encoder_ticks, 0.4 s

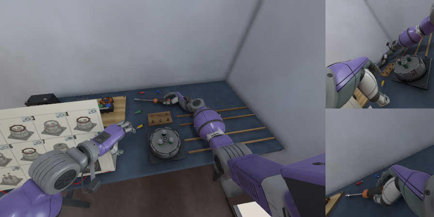R joints 45 13 -1 57 74 -36 2, 649 -171 23, 33 82 -46, 93 -37 0, 24, tips 17 29 123, 24 66 124, 7 70 125, -10 40 61. L joints 16 36 -23 136 33 -54 2, 383 59 113, 28 -26 -92, -67 63 -39, 70, tips 15 -4 125, 21 -89 125, 4 -89 125, -12 -90 122. Torso joints 488. Base. Camera 132 -20 539, 65 -17 -74, -25 -97 0
2559,2195,2036,2691,2890,1637,2074,24,17,29,123,24,66,124,7,70,125,-10,40,61,2235,2461,1784,3595,2428,1438,2071,70,15,-4,125,21,-89,125,4,-89,125,-12,-90,122,488,0,0,2048

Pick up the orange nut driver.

2552,2204,2024,2733,2847,1633,2136,9,17,54,114,22,56,122,6,54,119,-10,41,57,2235,2461,1785,3596,2428,1438,2071,70,15,-5,125,21,-90,125,4,-90,125,-12,-90,122,488,0,0,2048
